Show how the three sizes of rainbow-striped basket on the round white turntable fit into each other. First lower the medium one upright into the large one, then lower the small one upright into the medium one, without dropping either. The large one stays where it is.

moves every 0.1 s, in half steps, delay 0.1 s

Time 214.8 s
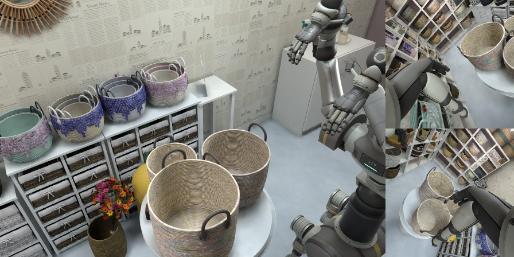C537 R597614497500600500416500446081t513490603i518589604m503590605r489590602l476588586e638632552 L604634427500600500584500554081t513510603i518411604m503411605r489410602l476412586e663621378

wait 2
R500500496496500498500
R502502490493498497500
R506504483487498494500
R508504477482498491500e502506505
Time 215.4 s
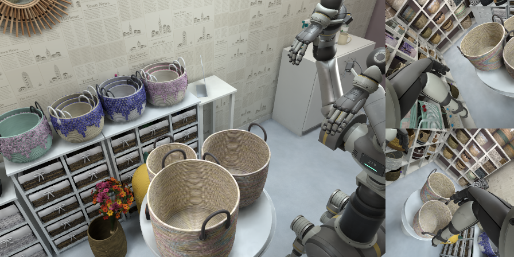C537 R598614495502600496416499445081t513490603i518589604m503590605r489590602l476588586e638632553 L604634427500600500584500554081t513510603i518411604m503411605r489410602l476412586e663621378

R511502472476496486500e504506506
R514500467471496482500e501508507
R518498462466496478500e498510510
R522494457462498473500e497512512
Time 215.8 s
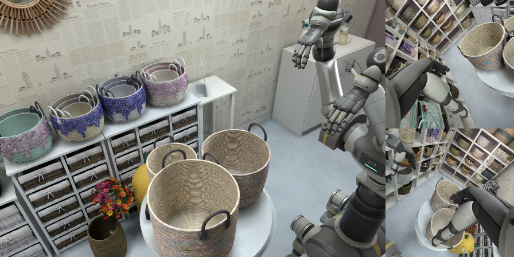C537 R601614488513597478417498444081t513490603i518589604m503590605r489590602l476588586e638634554 L604634427500600500584500554081t513510603i518411604m503411605r489410602l476412586e663621378

R526488455456498466500e497514512
R530480455453498460500e496516514
R532472455450498452500e495518515
R534462461447498444500e495520515
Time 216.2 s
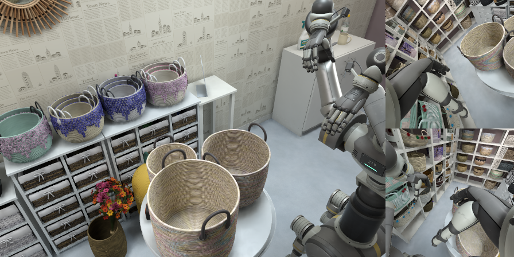C537 R608610477537577449418501442081t513490603i518589604m503590605r489590602l476588586e637636557 L604634427500600500584500554081t513510603i518411604m503411605r489410602l476412586e663621378

R532452469447496435500e495522515
R527444475446496426500e493522514
R520434485448496418500e492524516
R510428498450494410500e492524516
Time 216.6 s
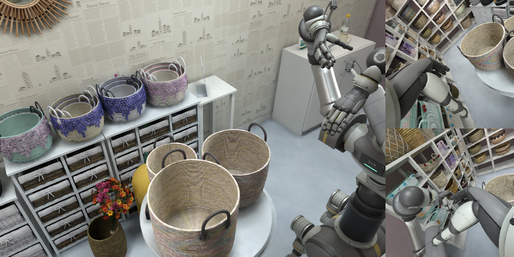C537 R615597470566525429425518437081t513490603i518589604m503590605r489590602l476588586e636641560 L604634427500600500584500554081t513510603i518411604m503411605r489410602l476412586e663621378

R494426508449492401500e492524516
R474428519453488394500e491526515
R452434526455484388500e489526515
R432446532458482383500e489526515
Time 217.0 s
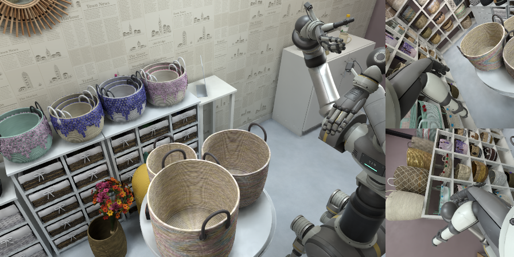C537 R612579473560449438453540421081t513490603i518589604m503590605r489590602l476588586e634646563 L604634427500600500584500554081t513510603i518411604m503411605r489410602l476412586e663621378

R418464534460478377500e491528515
R404486534462472374500e490528513
R393512529465468373500e488528512
R386536521467466372500e488528512
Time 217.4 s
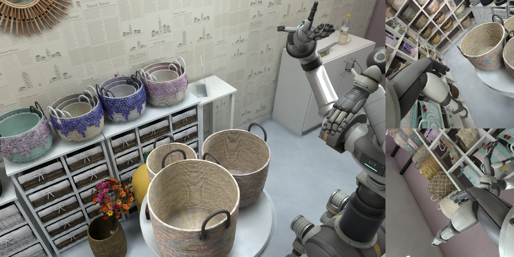C537 R591572481496406466507533406081t513490603i518589604m503590605r489590602l476588586e632651566 L604634427500600500584500554081t513510603i518411604m503411605r489410602l476412586e663621378

R390560512470464371500e487526509
R402584500470462371500e487526509
R415604489471462374500e487524509
R431620477475464375500e487522509
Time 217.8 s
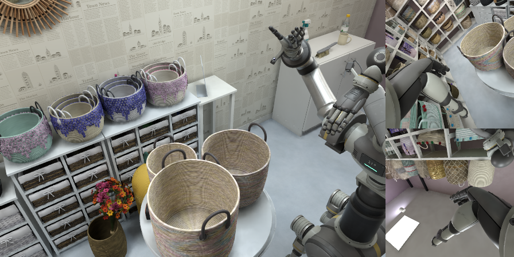C537 R566588483424440473544484412081t513490603i518589604m503590605r489590602l476588586e629657568 L604634427500600500584500554081t513510603i518411604m503411605r489410602l476412586e663621378

R452632471479466375500e489522506
R470644470486474379500e493520506
R485646480496486392500e501518507
R495638496506498408500e508514506
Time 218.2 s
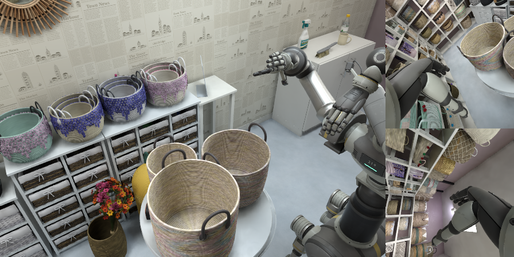C537 R556620476411516457525438425081t513490603i518589604m503590605r489590602l476588586e627662570 L604634427500600500584500554081t513510603i518411604m503411605r489410602l476412586e663621378

R503628508512506419500e511512505
R511618514513508426500e513510506
R520606518512510433500e511510505
R526594519511512439500e511508505
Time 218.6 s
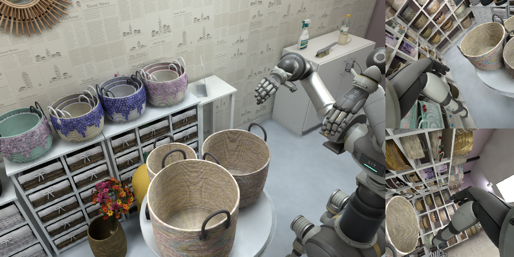C537 R558648478435566463484441421081t513490603i518589604m503590605r489590602l476588586e629665571 L604634427500600500584500554081t513510603i518411604m503411605r489410602l476412586e663622378

R529586518510512445500e509508504
R527574517510510451500e507508503
R527562517511508459500e505506503
R527552517510508465500e505506503
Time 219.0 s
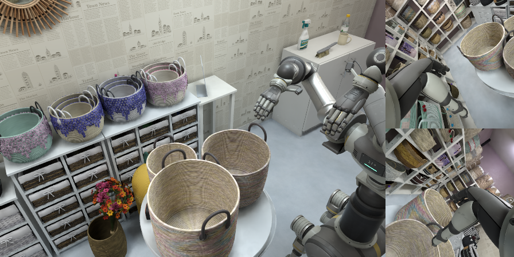C537 R565667483463589473457458420081t513490603i518589604m503590605r489590602l476588586e631667572 L604634427500600500584500554081t513510603i518411604m503411605r489410602l476412586e663621378

R524540514507508470500e504504502
R519530511507506477500e502504501
R514522509506504483500e502502501
R509514504502504490500e502502501
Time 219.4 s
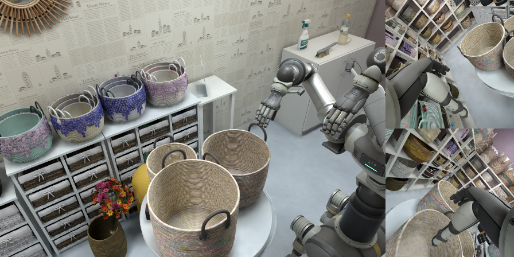C537 R570675486481596480446473420081t513490603i518589604m503590605r489590602l476588586e632668573 L604634427500600500584500554081t513510603i518411604m503411605r489410602l476412586e663621378

hold
hold
hold
hold
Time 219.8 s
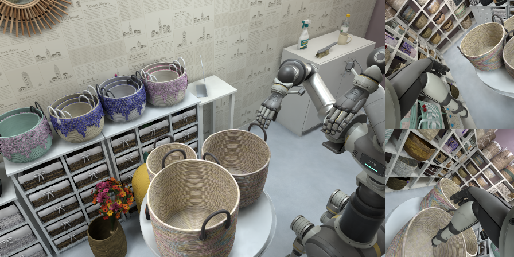C537 R572676486483597481444475421081t513490603i518589604m503590605r489590602l476588586e633669573 L604634427500600500584500554081t513510603i518411604m503411605r489410602l476412586e663621378

R499506513504498495500t500501500i500499500m500499500r500499500
R495514529509498491500t500504501i500496501m500496500r500496500l500497502
R492522545513500486500t500507501i500493501m500493500r500493500l500495503
R491530557517500482500t500509501i500491501m500490500r500491500l500492504
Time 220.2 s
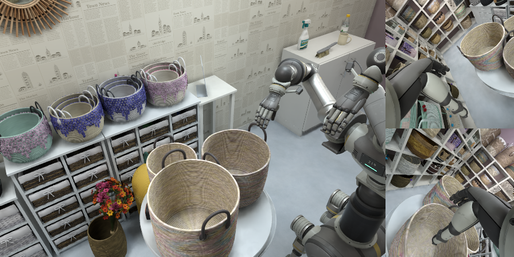C537 R571679490488598485444481419081t513492604i518586605m503587605r490587602l476586587e633669573 L604634427500600500584500554081t513510603i518411604m503411605r489410602l476412586e663621378

R490536568523498480500t500510500i500490500m500489500r500490500l501492504
R488538572524498476500t500511500i500490500m500489500r500489500l501491503
R487540569524500476500t500511500i500490500m500489500r500489500l500490502
R488544563524500478500t500511500i500490500m500489500r500489500l500490501
